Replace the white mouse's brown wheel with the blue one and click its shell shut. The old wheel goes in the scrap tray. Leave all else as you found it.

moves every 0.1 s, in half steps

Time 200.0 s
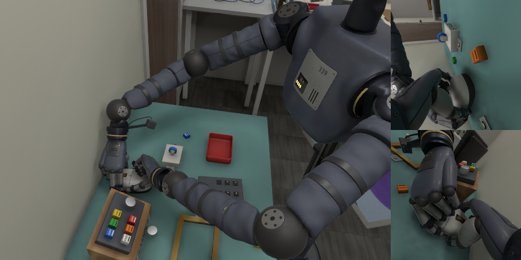C542 R453694400503600496491496400060t515511624i524588626m506584625r490540563l479539557e507632478 L462691399420560506492500400044t515495625i515415625m506455563r490457556l478458551e545624320

R500514500l500500498 L499496498506500498500
R500518500r500500497l500500498 L498494501512500498500
R500522500l500500498 L498492501516500499500
R500526500r500501497l500501498 L499490498519500500500
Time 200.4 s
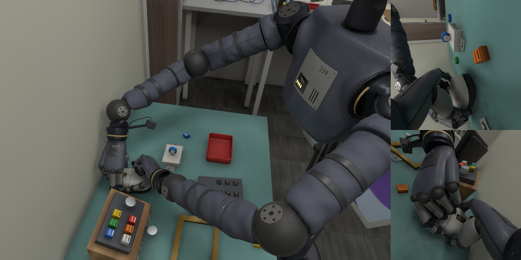C542 R453694399503600496491497400060t515510624i524587625m506583625r490540559l479540554e507632478 L462690399421560511492508401044t515495625i515416626m506455563r490457556l478458551e544621320

R501528502 L499494498518500498500
R501530502 L498496501516502499500
R501532504r500501498l500501499 L496496501514502497500t504467496
hold
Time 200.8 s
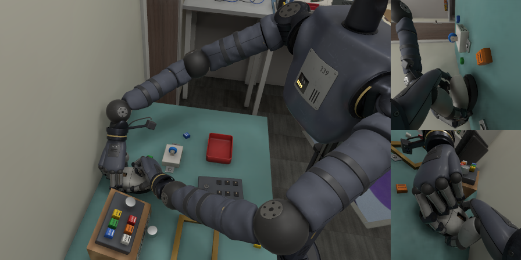C542 R453694399502600496492497400060t516509624i524586625m507582625r490541557l478541552e507632477 L463688398421559518492519402044t514495625i516416626m506455563r490457556l478458551e543619320

hold
Rr499501499l500501499 L495500504503500501500
hold
hold
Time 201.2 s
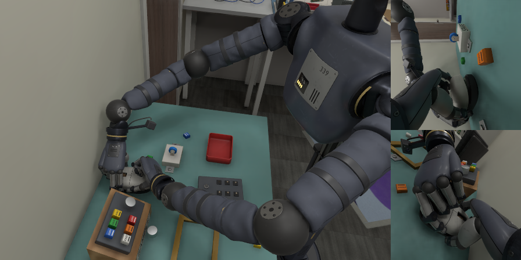C542 R453694399503600497492497400060t516509624i524586625m507582625r490543556l478542551e507632477 L462688398421559518492520402045t515496625i516416626m506455563r490457556l478458551e543619320

hold
R503522503t500518499i499493500m500493499
R503512503t499500500i500500501m500499500
R503506503t500498500i500502500m500501500 Lt505466496i502531494
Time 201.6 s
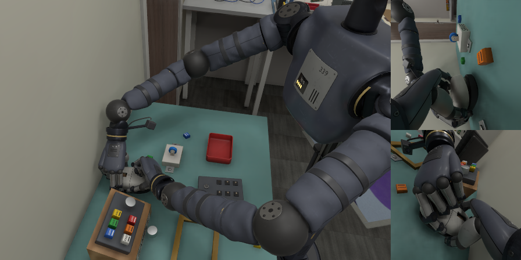C542 R453694399503600496492497400061t516508624i524586626m507582625r490543556l478542551e507632478 L462688399421559519492520402044t515495625i516416626m506455563r490457556l478458551e543619319

R503498503t500498500i500503500m500503500 L496500501
R503470503t500498500i500504500m500504500
R503440503t500493500i500507500m500508500r500499502l500499502
R500418513t499489500i499509500m500513500r501497504 Lt500466495
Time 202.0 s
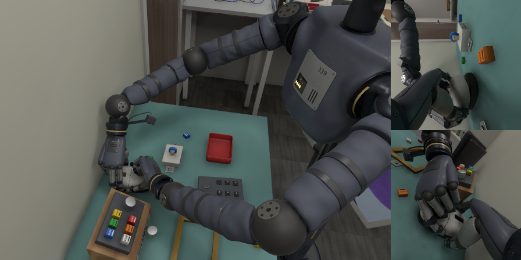C542 R453688400503600496491496400071t516503624i525591626m507588626r490543556l478542551e506631481 L462688399421558519492521403044t518495625i514416625m506455563r490457556l478458551e543619320

R504418530t499492500i499509500m500512500r500498506l501498505
R506440561i499503500m499507500r500499503l501499503e502474567
R508468586m499501500r500500502l501498504e512482578
R507484584499498498500r500500502l501498503e517490570
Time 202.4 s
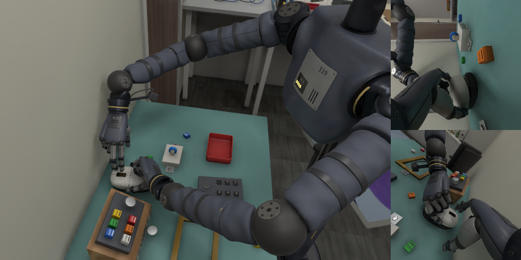C542 R454675412503600496491496400088t515495624i523598626m506598626r490541561l478540556e507625495 L462688399421559519492521403044t517495625i514416625m506455563r490457556l478458551e543619320

R507492563
R503496533r500500502l500500502
R501498508500500500500r500500502
Rr500500502 Lt499467496
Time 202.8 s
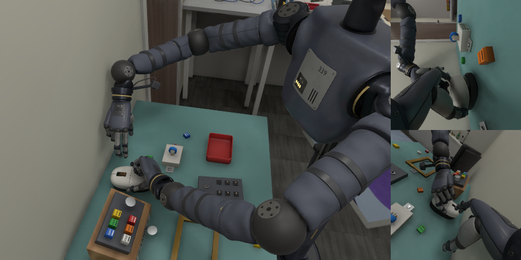C542 R455673421503600495492495400087t515495624i523598626m506598626r490540564l479539559e509625502 L462688399421559519492521403044t517495625i514416625m506455563r490457556l478458551e543619320

Rr500500502
Rl500500501
Ri499501500m500494499
Rt500497500i497504499m499472492
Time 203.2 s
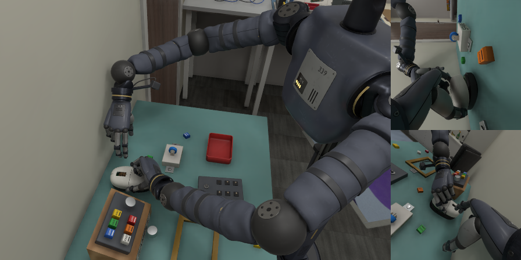C542 R455674421503600495492495400087t515495624i523598626m506596625r490540566l478539560e509625502 L462688399421559519492521403044t515495625i514416625m506455563r490457556l478458551e543619320

Rt500494499i494506498m499452471
Rt500493499i493506498m500456455
Rm501476463
Rm501494479
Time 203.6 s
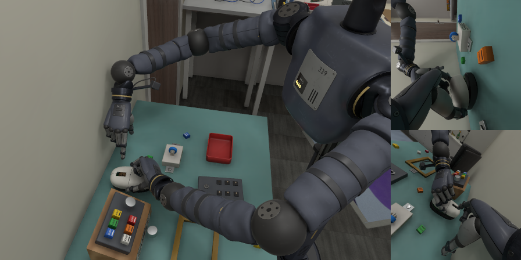C542 R455674421503600495492495400072t515488623i516605624m505544583r490540566l478539560e509625502 L462688399421559519492521403044t515495625i514416625m506455563r490457556l478458551e543619320

Rm501499491
hold
Rt500502501i500498501
R501500502499504498500t500514502i500485502 Lt500472497i503527496m500500499
